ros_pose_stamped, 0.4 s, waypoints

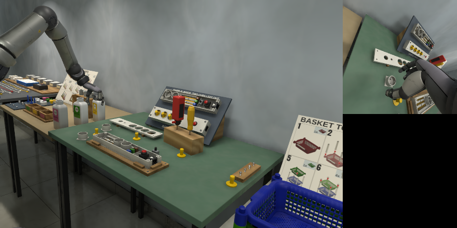R 535 -60 132, 1 0 -100, 78 -63 1, 36, tips 13 6 104, 12 73 106, 6 37 62, -9 34 55. Base. Camera -147 -1194 433, 72 64 -26, 67 -74 5
pose: {position: {x: 0.5346, y: -0.0597, z: 0.1319}, orientation: {x: 0.903, y: 0.430, z: 0.005, w: 0.004}}
gripper: {position: 0.0361}
thumb: {thumb_x: 0.0128, thumb_y: 0.0061, thumb_z: 0.1043}
index: {index_x: 0.0124, index_y: 0.0728, index_z: 0.1056}
middle: {middle_x: 0.0055, middle_y: 0.0368, middle_z: 0.0623}
ring: {ring_x: -0.0086, ring_y: 0.0341, ring_z: 0.0550}
base: {forward: 0.0000, left: 0.0000, turn_left: 0.000}

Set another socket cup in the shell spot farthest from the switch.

pose: {position: {x: 0.5457, y: -0.1032, z: 0.1273}, orientation: {x: 0.741, y: 0.671, z: 0.001, w: 0.001}}
gripper: {position: 0.0369}
thumb: {thumb_x: 0.0129, thumb_y: 0.0052, thumb_z: 0.1043}
index: {index_x: 0.0125, index_y: 0.0736, index_z: 0.1056}
middle: {middle_x: 0.0055, middle_y: 0.0369, middle_z: 0.0615}
ring: {ring_x: -0.0086, ring_y: 0.0341, ring_z: 0.0551}
base: {forward: -0.0001, left: -0.0001, turn_left: 0.000}
